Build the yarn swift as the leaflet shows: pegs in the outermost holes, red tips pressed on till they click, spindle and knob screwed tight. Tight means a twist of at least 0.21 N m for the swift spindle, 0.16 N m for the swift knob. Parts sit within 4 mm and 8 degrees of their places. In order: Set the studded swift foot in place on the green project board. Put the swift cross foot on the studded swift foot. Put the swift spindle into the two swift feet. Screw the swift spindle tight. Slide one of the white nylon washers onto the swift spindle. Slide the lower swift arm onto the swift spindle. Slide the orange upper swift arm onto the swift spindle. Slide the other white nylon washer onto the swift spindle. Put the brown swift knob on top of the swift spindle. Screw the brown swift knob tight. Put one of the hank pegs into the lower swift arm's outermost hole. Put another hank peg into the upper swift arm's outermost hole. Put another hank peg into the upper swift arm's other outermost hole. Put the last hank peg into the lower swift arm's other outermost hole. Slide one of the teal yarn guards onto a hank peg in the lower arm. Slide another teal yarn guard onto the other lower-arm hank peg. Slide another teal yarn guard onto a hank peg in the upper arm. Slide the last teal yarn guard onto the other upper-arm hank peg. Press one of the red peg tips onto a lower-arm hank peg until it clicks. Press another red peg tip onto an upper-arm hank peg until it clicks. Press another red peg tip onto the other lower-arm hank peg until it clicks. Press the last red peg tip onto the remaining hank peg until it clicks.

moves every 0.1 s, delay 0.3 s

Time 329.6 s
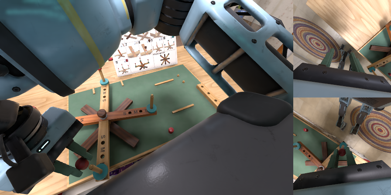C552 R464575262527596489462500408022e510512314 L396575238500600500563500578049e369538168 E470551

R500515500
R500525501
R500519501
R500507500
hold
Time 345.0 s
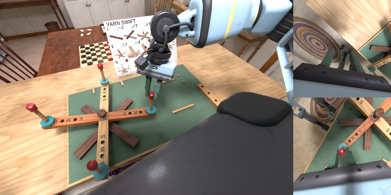C552 R501585319488596473407499537022e585524330 L396575237500600500563500578049e369538168 E470551

R500509500e499498500
R501510500e500499500
R500510500
R500510500
R500500500
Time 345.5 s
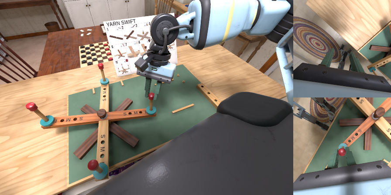C552 R501587319488595473407499537022e585524330 L396575237500600500563500578049e369538168 E470551

hold
hold
hold
hold
hold
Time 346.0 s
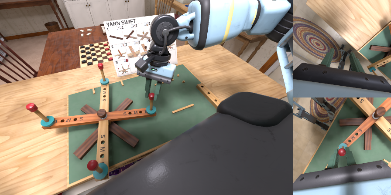C552 R501587319488596473407499537022e585524330 L396575237500600500563500578049e369538168 E470551

R500498501
R500495503
R499494504500499500500
R499494503500498500500
R500496502
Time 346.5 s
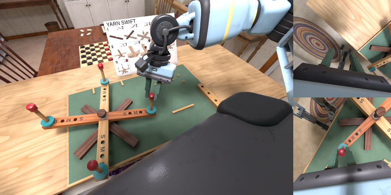C552 R501586319488595473407499537022e585524330 L396575238500600500563500578049e369538168 E470551

R500498501
hold
hold
hold
hold
R499500501500499500500
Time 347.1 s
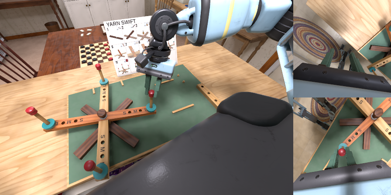C552 R501584320489595472407499536022e585523330 L396575238500600500563500578049e369538168 E470551

hold
hold
hold
R500500500500500500513
hold
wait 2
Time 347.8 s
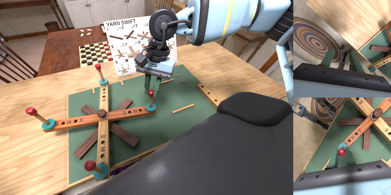C552 R501584320489595472406499535023e584523330 L396575238500600500563500578049e369538168 E470551

hold
hold
hold
hold
R500492500
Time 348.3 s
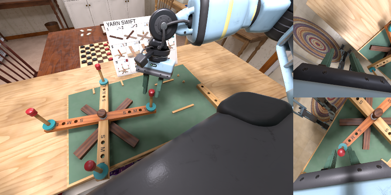C552 R501584320489595472406499535035e584523330 L396575238500600500563500578049e369538168 E470551

R501483500
R502478500501500499500
R506477500502500499500
R521478501505500498500
R538482502507500497500
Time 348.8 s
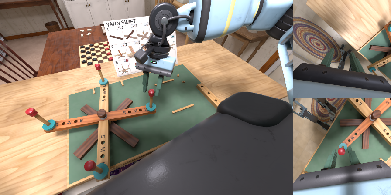C552 R501579320489596473406499535035e585521329 L396575238500600500563500578049e369538168 E470551

R549488503509500496500e539500481
R554494503510500496500e544506477
R555499503510500496500
R553504503509500496500
R543512503508500496500
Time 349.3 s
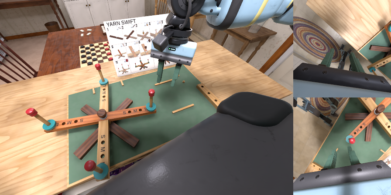C552 R519570322494599485406500535035e602520321 L396575237500600500563500578049e369538168 E470551

R529517502506500496500
R515512501503500497500
hold
hold
hold
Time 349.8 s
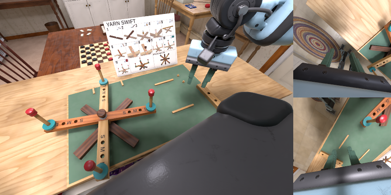C552 R541574323500600499406500535035e617530311 L396575237500600500563500578049e369538168 E470551

hold
hold
hold
hold
hold
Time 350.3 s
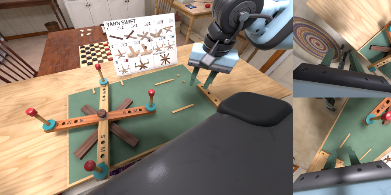C552 R541575323500600500406500535035e617530311 L396575237500600500563500578049e369538168 E470551

hold
hold
hold
hold
hold
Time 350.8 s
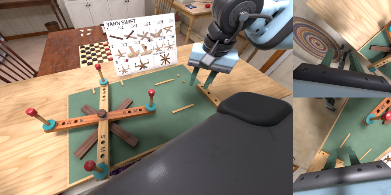C552 R541575323500600500406501535035e617530311 L396575238500600500563500578049e369538168 E470551

done
